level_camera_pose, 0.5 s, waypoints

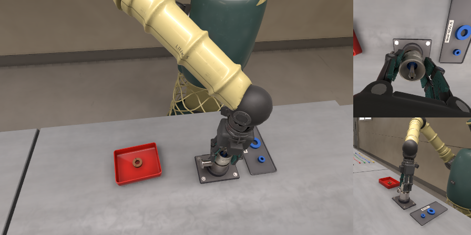R 164 533 250, 0 100 -1, 99 0 -13, 51. Base. Camera 1498, 3 81 59, 100 -4 0
R541633313500600499599500487051 B500500500

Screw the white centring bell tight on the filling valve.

R541633312501600499539499408041
